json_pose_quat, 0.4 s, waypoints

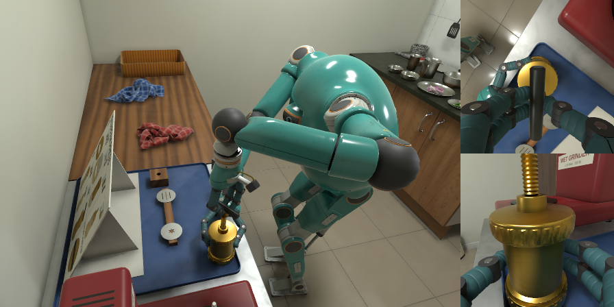R 416 426 57, 13 98 -16, 99 -13 1, 57, tips 0 -40 145, 12 34 146, -12 34 146. L 415 433 195, -1 -1 -100, 70 71 -1, 8, tips 0 13 145, 12 -13 146, -12 -12 146. Camera 463 943 737, -8 -80 -59, -100 5 7
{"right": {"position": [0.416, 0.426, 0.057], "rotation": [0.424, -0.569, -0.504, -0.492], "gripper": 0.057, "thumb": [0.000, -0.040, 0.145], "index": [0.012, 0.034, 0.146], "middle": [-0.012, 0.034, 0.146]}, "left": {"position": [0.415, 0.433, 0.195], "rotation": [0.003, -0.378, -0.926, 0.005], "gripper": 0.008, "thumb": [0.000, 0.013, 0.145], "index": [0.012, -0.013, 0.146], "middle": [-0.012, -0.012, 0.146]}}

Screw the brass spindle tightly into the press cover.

{"right": {"position": [0.415, 0.425, 0.056], "rotation": [0.424, -0.568, -0.504, -0.492], "gripper": 0.042, "thumb": [0.000, -0.011, 0.139], "index": [0.012, 0.013, 0.141], "middle": [-0.012, 0.014, 0.142]}, "left": {"position": [0.415, 0.433, 0.196], "rotation": [0.003, -0.382, -0.924, 0.007], "gripper": 0.037, "thumb": [0.000, 0.034, 0.149], "index": [0.012, -0.028, 0.149], "middle": [-0.012, -0.027, 0.149]}}
